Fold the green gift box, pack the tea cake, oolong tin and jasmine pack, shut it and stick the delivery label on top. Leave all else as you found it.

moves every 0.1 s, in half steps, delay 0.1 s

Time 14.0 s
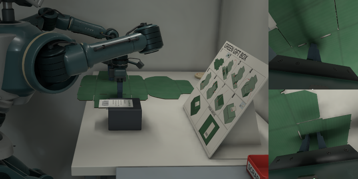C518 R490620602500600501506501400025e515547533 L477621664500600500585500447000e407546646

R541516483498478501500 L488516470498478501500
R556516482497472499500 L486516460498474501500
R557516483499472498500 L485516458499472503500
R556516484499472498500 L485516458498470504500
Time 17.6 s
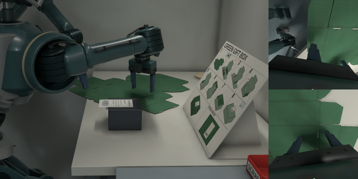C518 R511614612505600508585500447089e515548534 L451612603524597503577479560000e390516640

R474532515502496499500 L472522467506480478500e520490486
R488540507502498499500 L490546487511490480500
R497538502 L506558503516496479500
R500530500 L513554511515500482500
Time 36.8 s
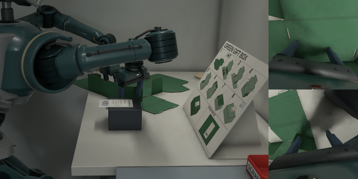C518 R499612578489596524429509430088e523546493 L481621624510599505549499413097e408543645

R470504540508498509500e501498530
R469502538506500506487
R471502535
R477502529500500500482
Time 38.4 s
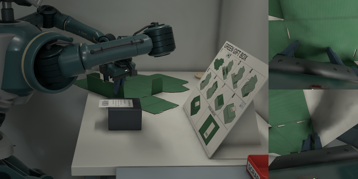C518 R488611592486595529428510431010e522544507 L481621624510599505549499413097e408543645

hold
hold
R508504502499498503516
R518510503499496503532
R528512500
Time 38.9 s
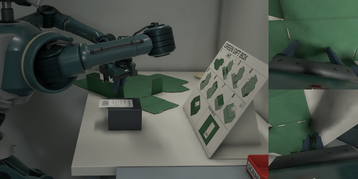C518 R489611592485595529429510430025e522544507 L481621624510599505549499413097e408543645

R529508495497500502529
R530506488
R529504481498500501514
R535496469
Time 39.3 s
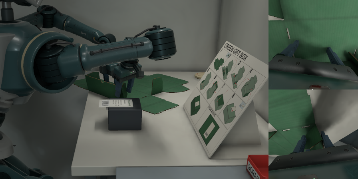C518 R495612589484595528429509430057e523546503 L481621624510599505549499413097e408543645

R543490459500500500504e501498444
R558492469497500499500e500500459
R568498491494500501513e500502491
R572506526487500501500e500500537
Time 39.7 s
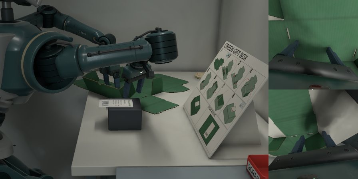C518 R507610583484595526429508430069e523546495 L481621624510599505549499413097e408543645

R570510554482500501518e498498582
R569512569479498500500
R569512569481500499518
R565512566481500499500
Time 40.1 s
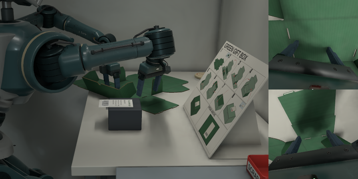C518 R521612595484598513429498429096e522547514 L481621624510599505549499413097e408543645

R563510566481500499514
R549510562483500498500
R536512560487500498500
R511514556490500499500
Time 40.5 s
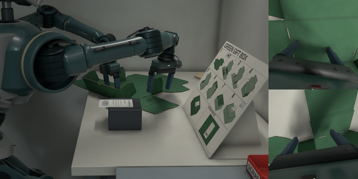C518 R531613608483599501429489430110e513552538 L481621624510599505549499413097e408543645

R481514555
R467504539
R475486512
R484472493
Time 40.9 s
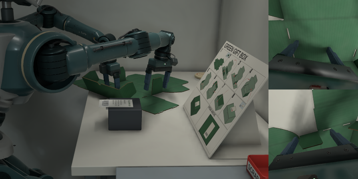C518 R526612615484599499429488430110e508553546 L481621624510599505549499413097e408543645

R488468486
R484470484
R479472480
R473476474
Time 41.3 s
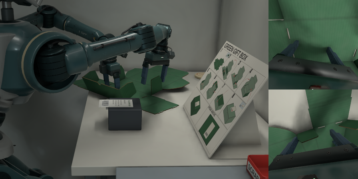C518 R523604612485599500429490430110e512547539 L481621624510599505549499413097e408543645

R469478469
R463484464e514472460
R460490463
R459500461494500506500
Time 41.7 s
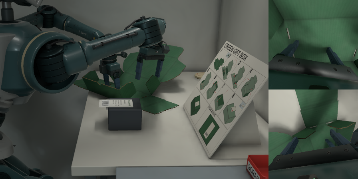C518 R516599605486599501429490430110e515541530 L481621624510599505549499413097e408543645

R458508459
R460518458492500507500
R462526462
R470532468498500504500
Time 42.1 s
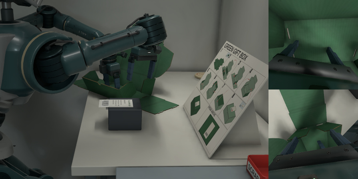C518 R508599597484599499429488430110e517539523 L481621624510599505549499413097e408543645

R481532479504500495500
R492528491506500494500
R503520501
R509522508498500501486
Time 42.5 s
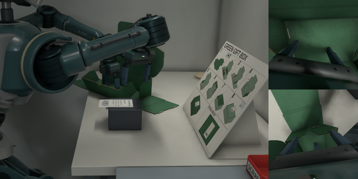C518 R505601594487599503429493430110e519539518 L481621624511599505549499413097e408543645

R513522511499500498500
R514524513501500497472
R513526511503500494500
R513526511505500493476
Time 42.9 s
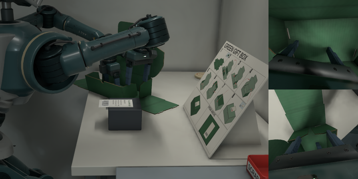C518 R507602596490599505429497430079e519539519 L481621624510599505549499413097e408543645

R512526509504500495500
R512522509503500498481
hold
hold
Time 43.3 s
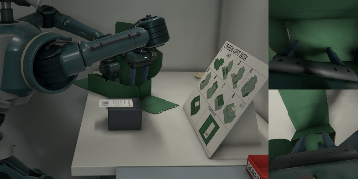C518 R508603597492599508429500430053e519540519 L481621624511599505549499413097e408544645

R507520505499500498500
hold
hold
L491506505500500504478
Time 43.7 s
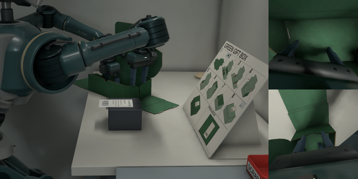C518 R508603597492599507429499430052e519540519 L481621624511599505549499413097e408544645

L485470511500500504460
L480434518500500500460
R505518501 L481410520501500497460
L478410526500500500460e461452504
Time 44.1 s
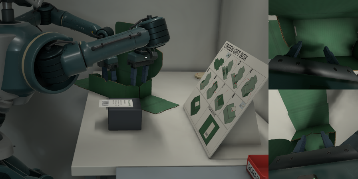C518 R509603598492599507429499430052e519540519 L477609627510599505549500413067e402538646

L471416535499498503460
L456446553498488504463
L441480570495478507465
L431504581494472510500
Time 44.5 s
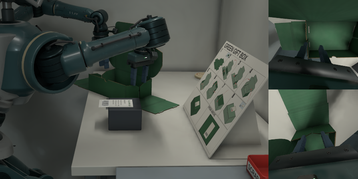C518 R509603598492599507429499430052e519540519 L468596638507600504556500417031e391532649

L428512580492472509478
L429524577493478508500e439514519
L432536575497484506494e444516516
L435546572e444524516
